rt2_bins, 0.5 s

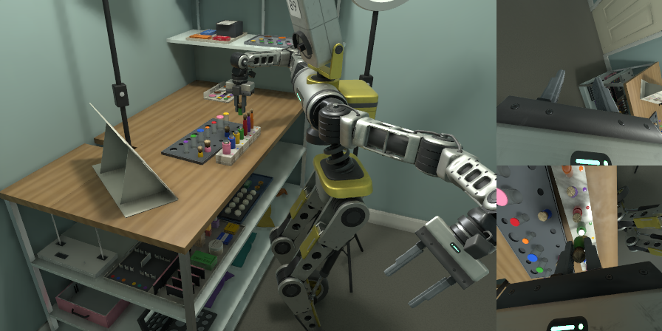R 289 -374 974, 0 0 -100, -89 45 0, 19. L 63 757 1089, 71 4 -70, 45 -80 41, 50. Base. Camera 360 1239 1606, -6 -87 -49, -100 7 0

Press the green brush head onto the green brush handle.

0 128 134 99 128 128 128 255 128 128 128 128 128 128 138 128 128 128
